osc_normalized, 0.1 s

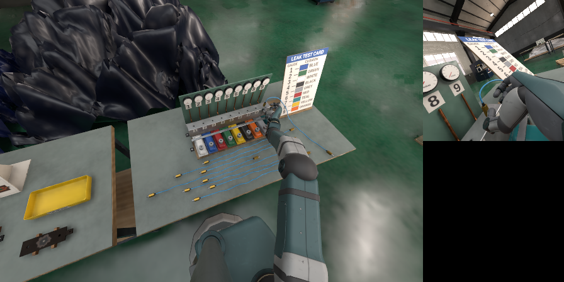R 513 719 907, -3 96 -28, 98 9 20, 15, tips 13 24 106, 17 66 107, 6 43 74. Base. Head 70 60. Camera -37 236 1565, 17 47 -87, 94 -34 0

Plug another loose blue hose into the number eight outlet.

[-0.039, -0.076, 0.038, -0.044, 0.080, -0.004, 0.77, 0.005, 0.009, -0.006, 0.000, 0.000, -0.006, 0.000, 0.000, 0.000, 0.000, 0.000, 0.000, 0.000, 0.000]
